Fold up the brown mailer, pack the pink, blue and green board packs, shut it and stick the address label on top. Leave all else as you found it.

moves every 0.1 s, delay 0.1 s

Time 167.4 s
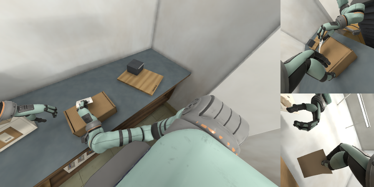C552 R438606313464531588465408518000t515536604i515544606m503542603e535623286 L402609295500600500425500434025t513480605i517442605m504442605e390584212

hold
hold
R505499500504494496500t500517492i501485494 L507502508
R508501500507489492500 L512506517
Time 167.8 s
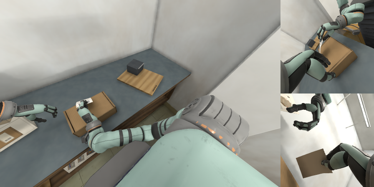C552 R438606313464531588464408518000t515537603i516544606m504542603e535623287 L402609295500600500425500434025t513480605i517442605m504442605e390584212

R508509501506491494500 L515507520500500500500
R506516500503495496500 L515507520
R504518498499498496500 L514507519
R504517495495499495500t499517492m500497499 L514507518
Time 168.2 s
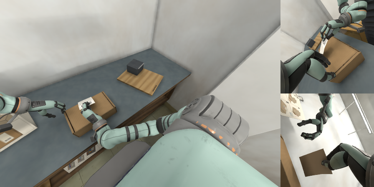C552 R440610313456528585455411506000t514537603i514544606m504542603e542622293 L407612303500600499425500434025t513480605i517442605m504442605e394585219

R505515493492500493500 L514506518
R506514493490500491500e505502494 L514506517
R506514495488500490500 L509504510
R505513496487500489500 L505500505
